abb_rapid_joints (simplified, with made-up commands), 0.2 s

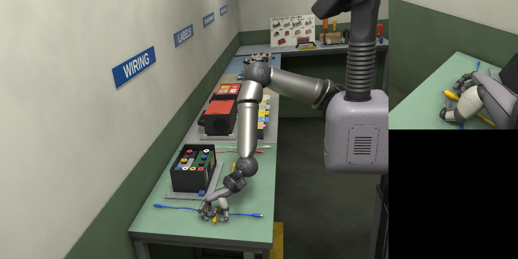R joints 118 -3 38 111 21 37 -2, 455 145 849, 1 54 -84, 100 -2 0, 18, tips 14 18 91, 14 60 92, 5 37 62, -8 34 55. Torso joints 745. Base. Camera 236 927 1523, 27 -87 -40, -96 -24 -12
MoveAbsJ [118.2,-3.2,37.6,110.7,21.4,36.9,-1.7], v10, fine, tool0;
g_MoveTo 17.6;
Set_thumb [13.9,18.2,90.5];
Set_index [14.3,60.2,91.6];
Set_middle [4.9,36.7,62.3];
Set_ring [-8.3,33.7,55.4];
Set_torso [745.3];
Set_base [0.0,0.0,0.0];

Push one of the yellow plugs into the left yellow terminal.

MoveAbsJ [118.4,-3.3,37.6,110.6,21.7,36.6,-1.8], v10, fine, tool0;
g_MoveTo 17.7;
Set_thumb [13.7,17.9,90.8];
Set_index [14.0,60.4,92.1];
Set_middle [4.9,36.7,61.9];
Set_ring [-8.3,33.7,55.5];
